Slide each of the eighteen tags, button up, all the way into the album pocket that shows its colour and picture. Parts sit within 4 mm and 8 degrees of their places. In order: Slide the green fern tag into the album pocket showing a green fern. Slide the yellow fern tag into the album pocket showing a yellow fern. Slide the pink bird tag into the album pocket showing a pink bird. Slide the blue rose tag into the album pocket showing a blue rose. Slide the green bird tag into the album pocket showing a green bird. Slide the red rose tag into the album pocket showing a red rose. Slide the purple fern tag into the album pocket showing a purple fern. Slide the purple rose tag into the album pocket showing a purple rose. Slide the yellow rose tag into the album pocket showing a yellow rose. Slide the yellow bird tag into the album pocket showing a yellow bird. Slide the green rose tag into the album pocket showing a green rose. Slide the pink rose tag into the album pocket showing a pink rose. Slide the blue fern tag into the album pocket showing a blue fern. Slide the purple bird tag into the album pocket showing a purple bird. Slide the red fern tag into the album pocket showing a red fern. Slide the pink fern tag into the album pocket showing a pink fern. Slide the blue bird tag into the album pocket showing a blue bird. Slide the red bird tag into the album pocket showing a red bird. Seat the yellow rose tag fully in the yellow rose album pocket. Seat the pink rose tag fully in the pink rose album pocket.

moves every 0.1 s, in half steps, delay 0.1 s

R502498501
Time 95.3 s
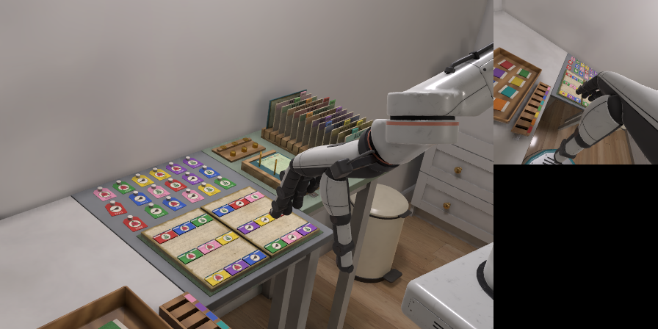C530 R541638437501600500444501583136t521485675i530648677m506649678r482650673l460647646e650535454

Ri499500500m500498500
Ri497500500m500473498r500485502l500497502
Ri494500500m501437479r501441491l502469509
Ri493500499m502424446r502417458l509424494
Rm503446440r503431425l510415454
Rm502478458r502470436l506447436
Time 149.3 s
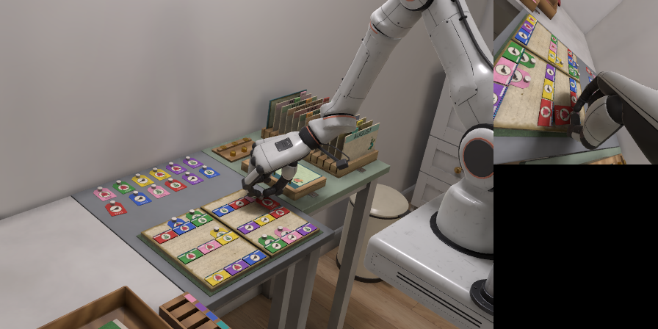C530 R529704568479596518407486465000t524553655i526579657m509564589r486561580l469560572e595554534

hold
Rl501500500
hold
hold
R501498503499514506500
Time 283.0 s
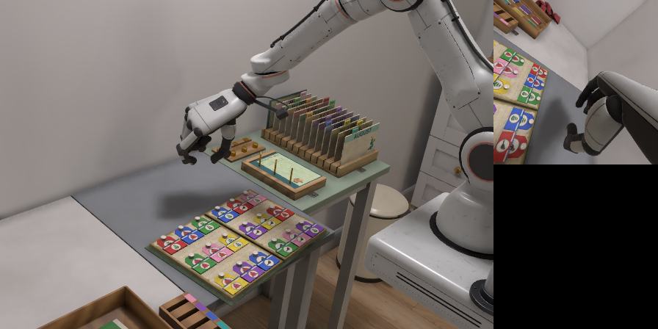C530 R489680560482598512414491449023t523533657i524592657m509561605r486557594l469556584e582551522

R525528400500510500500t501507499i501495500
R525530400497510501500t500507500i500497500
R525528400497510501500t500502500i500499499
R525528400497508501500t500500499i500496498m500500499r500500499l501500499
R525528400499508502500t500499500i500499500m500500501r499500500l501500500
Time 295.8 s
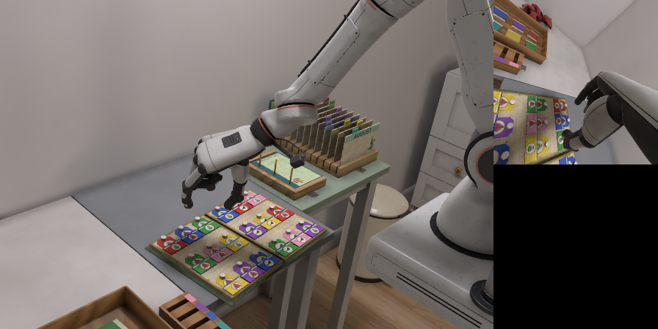C530 R497677520484598515404488473046t522520676i521613677m509562605r486558592l469557583e591535497

R461498597499500497500r500499501l501499501
R459498601t499499500
R463498598l501500501
R463496598
R465498590
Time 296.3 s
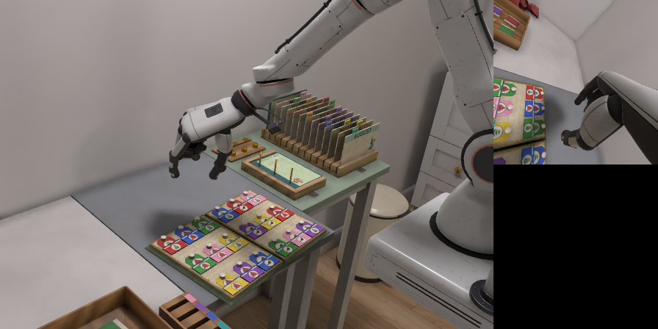C530 R486675546486598514404490473046t521520677i521613678m509562605r486557594l470556584e585542508

R469498583
R475496566
R480496549
R490496527
hold
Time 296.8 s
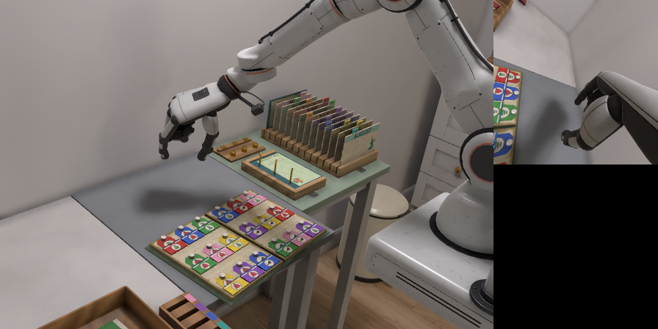C530 R477675566485598514404489473047t521520677i521613678m509562605r486557594l470556585e579551519

hold
hold
hold
hold
hold
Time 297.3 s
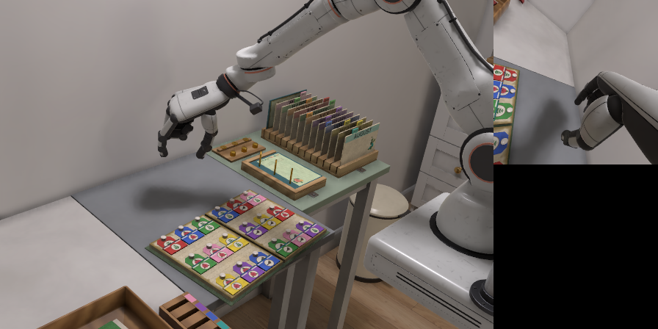C530 R477675567485598514404489473047t521520677i521613678m509562605r486557594l470556585e579552519

hold
hold
hold
hold
hold
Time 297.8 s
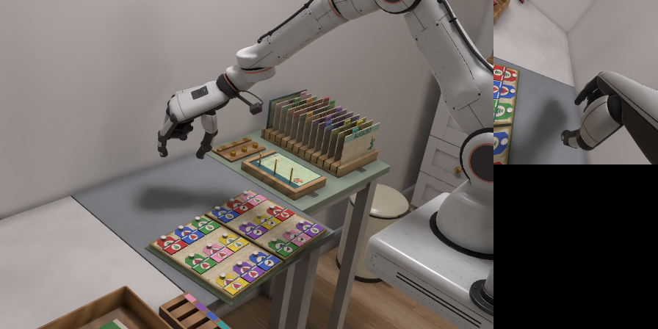C530 R477675567485598514404489473047t521520677i521613678m509562605r486557594l470556585e579552519

done
